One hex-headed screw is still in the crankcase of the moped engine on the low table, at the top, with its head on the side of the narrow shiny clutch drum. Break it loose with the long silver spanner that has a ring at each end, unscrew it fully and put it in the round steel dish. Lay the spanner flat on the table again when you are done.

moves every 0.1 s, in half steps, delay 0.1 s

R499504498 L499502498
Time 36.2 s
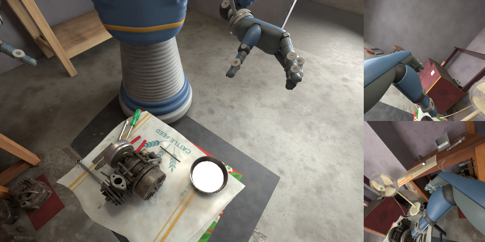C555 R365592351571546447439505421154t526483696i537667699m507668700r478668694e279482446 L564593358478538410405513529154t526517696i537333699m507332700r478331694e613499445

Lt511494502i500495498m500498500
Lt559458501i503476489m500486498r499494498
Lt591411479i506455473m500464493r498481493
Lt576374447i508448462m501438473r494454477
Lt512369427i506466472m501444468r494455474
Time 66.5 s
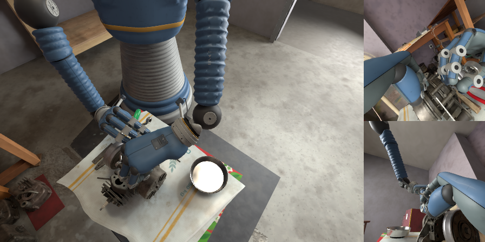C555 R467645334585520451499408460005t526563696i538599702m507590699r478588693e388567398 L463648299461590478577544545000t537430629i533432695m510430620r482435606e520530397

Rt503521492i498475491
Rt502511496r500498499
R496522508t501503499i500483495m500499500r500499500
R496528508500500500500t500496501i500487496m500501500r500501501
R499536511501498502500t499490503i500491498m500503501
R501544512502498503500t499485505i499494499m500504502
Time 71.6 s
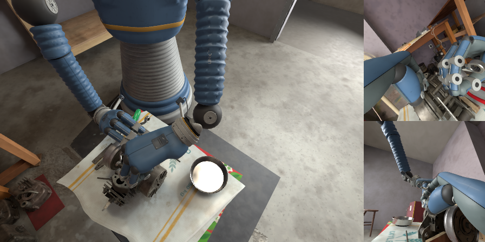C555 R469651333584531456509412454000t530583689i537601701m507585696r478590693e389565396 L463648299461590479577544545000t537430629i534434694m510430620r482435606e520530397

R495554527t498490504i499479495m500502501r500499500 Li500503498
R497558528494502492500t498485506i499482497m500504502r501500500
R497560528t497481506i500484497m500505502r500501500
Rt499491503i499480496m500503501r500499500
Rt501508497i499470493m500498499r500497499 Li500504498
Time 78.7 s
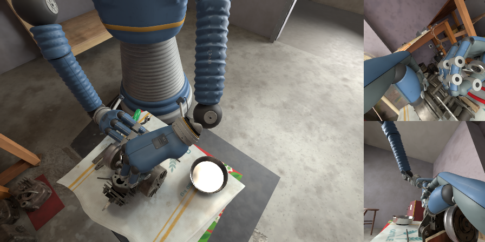C555 R469652334584532457510412454000t530582689i538605702m508584696r478593693e389565396 L463648299462590478578544545000t537430629i533433694m510430620r482435606e520530397

Rt498484505i499481497m500505502
Rt500503499i498472494m500499500
R499552524t502519493i498463491m500494498r501498499 Li499501499
Rt503524491i498460490m500493497r501497499
Rt502515494
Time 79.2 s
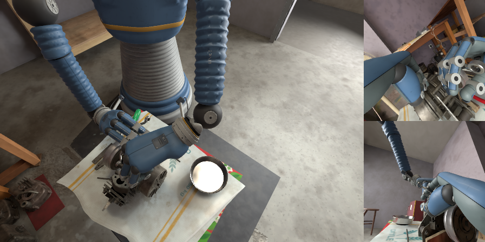C555 R469652334584532457510412454000t528572693i538610703m507587698r478596693e389565396 L463648299462590479578544545000t537430629i533433694m510430620r482435606e520530397

Rt500503499i499467492m500498499
Rt498493503i499472493m500501500r499500500 Li499502499
Rt498487505i499476494m500503501r500501501 Li500503499
Rt497482507i498479496m500505502r500502501
Rt497481506i499482497m500506502
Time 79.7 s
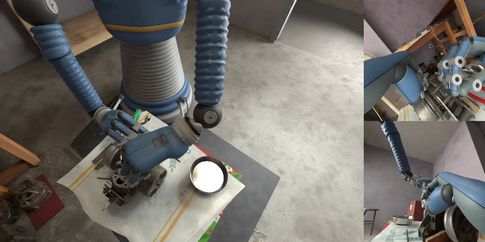C555 R469652334584532456509412454000t529579691i538605702m507585697r478594693e389565396 L463648299462590478577544545000t537430629i533433694m510430620r482435606e520529397

Rt499499500i498474494m500501500r500499500
Rt502516494i498465491m500495498r500497499
Rt503523491i498461490m500493497r500496499
Rt502515494i498464491
R499554524t500504498i498468492m500498499
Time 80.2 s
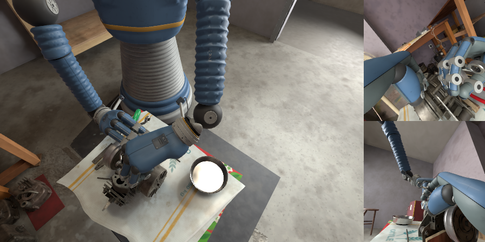C555 R469652334584532456509412454000t529580691i538606702m507586697r478595693e389565396 L463648299462590479578544545000t537430629i533433694m510430620r482435606e520530397

R500558526t498493503i498473494m500501501
R501560524t498487505i499476495m500503501
Rt498483507i499479496m500504502r500501500
Rt497481507i499481497m500505503
Rt499498501i498474495m500501501r500499500
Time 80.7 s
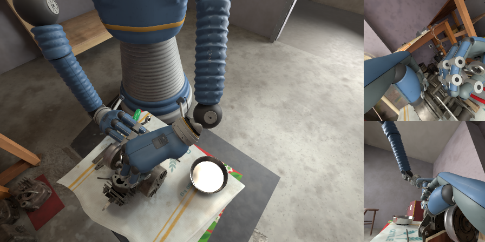C555 R469652334584532456510412454000t528572693i538608703m507587697r478594693e389566397 L463648299462590478578544545000t537430629i533433694m510430620r482435606e520530397

Rt502515494i498465491m500496498 Li499502499
Rt503523490i498460489m501493496r500497499
Rt502516493r500496499
Rt500507497i498465491m500497499
Rt499496502i498471493m500500501r500498500
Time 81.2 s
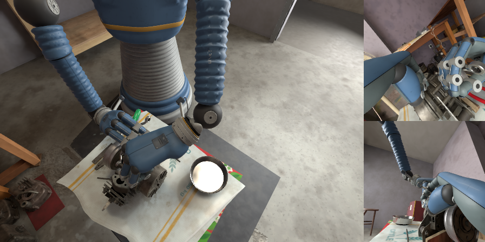C555 R469653333584531456509411454000t530584688i538605701m508585696r478594693e389566397 L463648299462590479578544545000t537430629i533433694m510430620r482435606e520530397

Rt498490504i498475495m500502501r500499500
Rt497485506i499478496m500504501 Li499501499
Rt497481507i499481497m500506502r501500500
Rt498484505i499480497r500501500
Rt500502499i498472494m500499500r500499500 Li499502499
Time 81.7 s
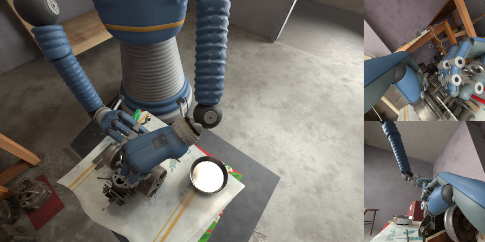C555 R469653333584532456510412454004t527569695i538609703m507588698r478594693e389566397 L463648299462590478578544545000t537430629i533432694m510430620r482435606e520530397

Rt502519493i498463491m500494498r500497499
Rt503524491i498460490m500493497r500496499 Li500503499
Rt502515494i498462490r500496499
Rt500504499i498467492m500498499 Li500504498
Rt498493503i498472493m500501500
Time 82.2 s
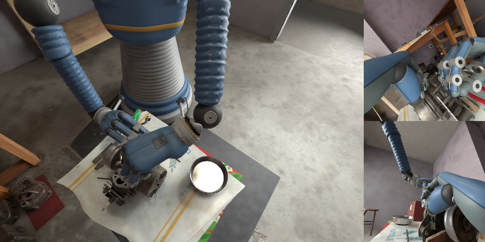C555 R469652333584531456509411454000t530584689i538605702m507585697r478593693e389566397 L463648299462590478577544545000t537430629i533433694m510430620r482435606e520530397

Rt498487505i498476495m500503501r500499500
Rt497482506i499479496m500505502r501500500
Rt497481506i499482497m500505502r500501500
Rt499493502i499477496m500502501r500499500
Rt501511496i498468493m500497499r500498499
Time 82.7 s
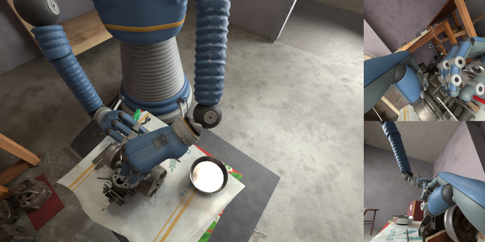C555 R469653334584532456510412454007t527566695i538610703m507589698r478595694e389566397 L463648299462590478577544545000t537430629i534433694m510430620r482435606e520530397

Rt503524491i498460490m500493497r500496499 Li500504498
hold
Rt501510495
Rt499497502i497470493m501500500 Li500505498
R501558527t498489505i498474494m500502501
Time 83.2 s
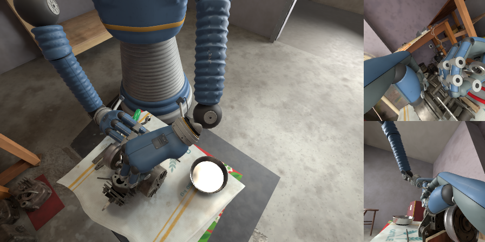C555 R469652333584531456509412454000t530585688i539605702m507584696r478593693e389566397 L463648299462590478577544545000t537430629i534433694m510430620r482435606e520530397

R501560527t497484507i498477496m500504502r501500500
R503562526t497480507i499480497m499506503r500501500
Rt498484505i498480497 Li500504498
Rt500501499i498471493m500500499r500499500
Rt502518493i498462490m501495497r500497499
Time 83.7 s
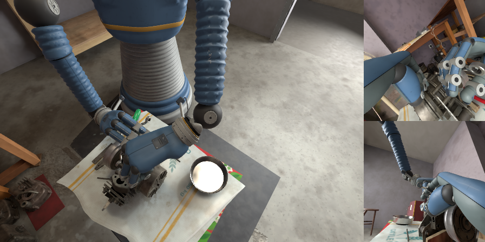C555 R469653334584531456509412454011t527564696i539613704m507590699r478596694e389566397 L463648299462590479578544545000t537430629i533433694m510430620r482435606e520530397

Rt503524490i498459489m501493497r501496499 Li500503498
Rt502516493m500495498
Rt500504498i497467492m500498499r500497499
Rt498493504i497472494m500501501r500499500
Rt497486506i498476495m500503501 Li500504498
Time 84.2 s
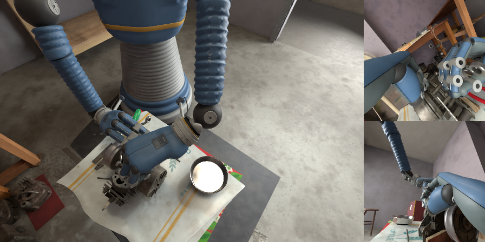C555 R469653333584532456509412454000t530585688i539605701m507584696r478594693e389566397 L463648299462590478577544545000t537430629i534433694m510430620r482435606e520530397

Rt497482507i499478496m500505502r500501500
Rt497481506i499480497m500505502 Li500505498
R500554523t499496501i498474495m500501500r500499500
R500540516497502492500t502513495i498465492m500496498r500498499 Li501505498
R497524510t503524490i498459489m500494497r500496499
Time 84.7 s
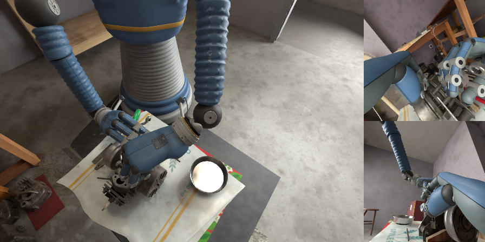C555 R469653334584531456509412454011t527564696i538612703m508589698r478596694e389566397 L463648299462590478577544545000t537430629i534433694m510430620r482435606e520530397

R497512505496502495500t502518493i498461490m500495498
R494502502493502495500t501507497i498469492m500497499
R491494502489502496500t499497501i498478494m500499500
R494488505488500497500t499492503i498483495m500502501
R496484508486500498500t498487505i499489498m500504502r500501501 Li500504498
